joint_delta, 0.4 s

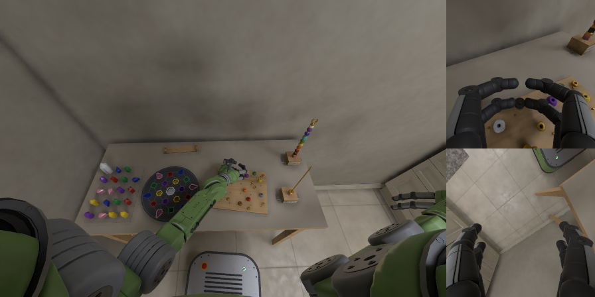R joints 63 5 76 28 125 141 3, 300 -634 219, 0 0 -100, 51 86 0, 126, tips 18 -74 147, 18 74 147, -18 74 147, -18 -74 147. L joints -27 -38 86 18 3 -10 92, 549 -40 51, 75 -38 -53, -45 -89 0, 9, tips 18 14 129, 18 -11 128, -18 -15 130, -18 14 130. Torso joints 775. Base. Camera 105 2 812, 58 4 -81, 6 -100 0

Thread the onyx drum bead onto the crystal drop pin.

R500502503497497503498500 L447382600639517363556503t500500502i500497503m500502501r500500501 T497 B500500500
